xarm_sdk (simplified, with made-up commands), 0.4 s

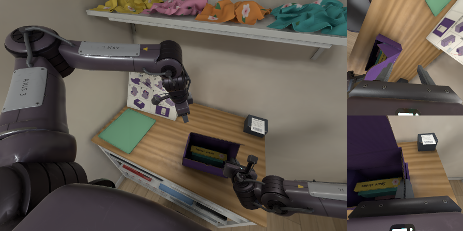R 470 -110 147, 78 11 -61, 11 -99 -3, 2. L 508 163 310, 29 -9 -95, 81 56 19, 68. Base. Camera 127 35 731, 61 29 -74, 43 -90 0
right.set_servo_cartesian([469.7, -110.5, 147.0, -177.2, -52.1, 4.2])
right.set_gripper_position(14)
left.set_servo_cartesian([507.7, 163.5, 310.3, 168.4, 13.9, 121.9])
left.set_gripper_position(525)
base.move(0.0, 0.0, 0.0)

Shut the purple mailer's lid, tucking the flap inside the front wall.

right.set_servo_cartesian([470.1, -111.1, 146.0, -177.1, -51.8, 4.2])
right.set_gripper_position(0)
left.set_servo_cartesian([529.2, 88.0, 319.5, 167.3, 5.3, 107.2])
left.set_gripper_position(787)
base.move(0.1, 0.0, 0.0)
